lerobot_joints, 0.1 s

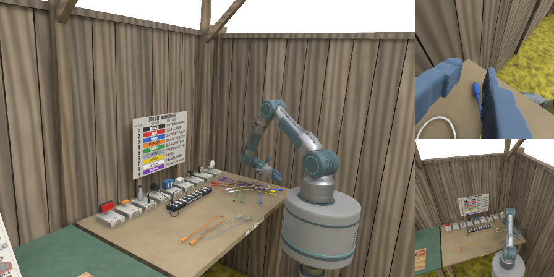R joints 29 54 102 -50 72 -9, 322 -369 927, -74 -42 -53, -39 90 -17, 34. Torso joints 257. Base. Camera -196 1503 1619, 48 -85 -23, -87 -50 5
{"j1.pos": 29.1, "j2.pos": 54.4, "j3.pos": 101.9, "j4.pos": -49.9, "j5.pos": 72.1, "j6.pos": -9.3, "grip.pos": 38, "t1.pos": 257.4, "forward.pos": 0.0, "left.pos": 0.0, "turn_left.pos": 0.0}

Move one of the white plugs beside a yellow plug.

{"j1.pos": 29.9, "j2.pos": 51.2, "j3.pos": 102.7, "j4.pos": -46.7, "j5.pos": 70.0, "j6.pos": -4.1, "grip.pos": 38, "t1.pos": 257.3, "forward.pos": 0.0, "left.pos": -0.3, "turn_left.pos": 0.0}
